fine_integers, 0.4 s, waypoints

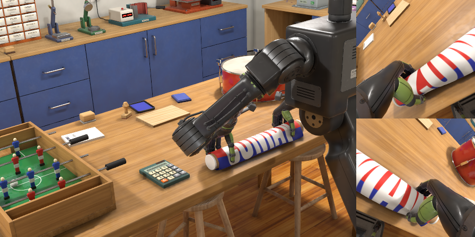R 344 -149 27, -24 1 -97, 97 -3 -24, 54, tips 15 10 124, 21 78 125, 4 79 125, -12 81 122, -28 80 109. L 352 155 25, -23 2 -97, -97 3 23, 53, tips 15 -8 124, 21 -76 125, 4 -76 125, -13 -77 121, -28 -77 109. Base. Camera -843 1207 851, 75 -54 -39, -60 -79 -6
34363,-14940,2669,-21251,-20555,2420,5407,1539,959,12441,2060,7817,12527,404,7915,12532,-1249,8087,12190,-2765,7974,10871,35240,15455,2542,20709,-21440,-2651,5275,1542,-793,12422,2131,-7567,12514,426,-7570,12481,-1269,-7683,12149,-2764,-7701,10908,0,0,0

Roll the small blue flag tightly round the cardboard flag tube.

34643,-14901,2669,-20556,-19782,3569,3899,1579,2433,12335,2060,7342,12439,403,7644,12520,-1237,7832,12163,-2773,7716,10890,35520,15493,2542,19964,-20674,-3877,3764,1548,-2209,12327,2103,-6901,12422,424,-7238,12404,-1254,-7479,12090,-2781,-7525,10919,-13,-2,-1
